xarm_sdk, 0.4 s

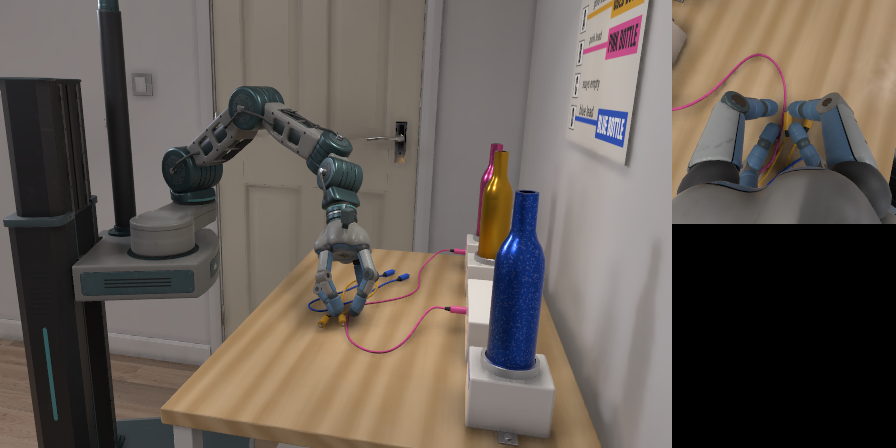R 433 -331 33, -2 -61 -79, -68 59 -43, 28, tips 0 -24 156, 21 0 156, 0 22 156, -23 0 155. Base. Camera 298 -1216 409, 12 96 -24, 99 -12 2
arm.set_servo_cartesian([433.1, -331.2, 33.1, -151.6, -25.4, -143.9])
arm.set_gripper_position(146)
arm.move_thumb(0.0, -24.2, 156.1)
arm.move_index(21.2, 0.0, 155.7)
arm.move_middle(0.0, 22.4, 155.6)
arm.move_ring(-22.9, 0.0, 155.3)
base.move(0.0, 0.0, 0.0)

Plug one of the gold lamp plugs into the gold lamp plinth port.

arm.set_servo_cartesian([431.4, -328.7, 24.0, -151.3, -25.9, -143.5])
arm.set_gripper_position(159)
arm.move_thumb(0.0, -23.4, 157.3)
arm.move_index(23.4, 0.0, 157.4)
arm.move_middle(0.0, 23.1, 157.6)
arm.move_ring(-23.7, 0.0, 157.2)
